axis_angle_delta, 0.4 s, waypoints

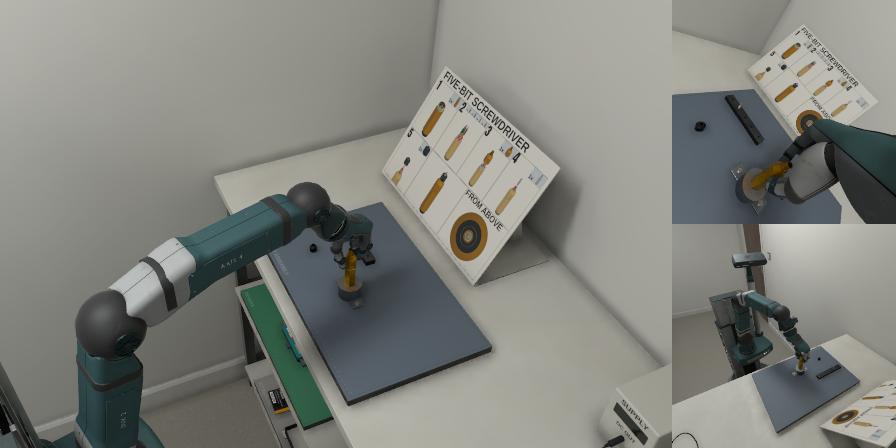R 586 60 116, 0 0 -100, 100 9 0, 11, tips 17 29 125, 15 66 125, 6 45 70. Camera 4 -702 1068, 43 60 -67, 82 -57 1

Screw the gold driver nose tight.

position: 0.0 0.0 0.1; rotation: -0.02 0.28 -0.96 0.4; gripper: 0.9; thumb: -1.6 0.3 0.0; index: 1.4 -0.2 0.0; middle: 0.0 0.0 -0.1
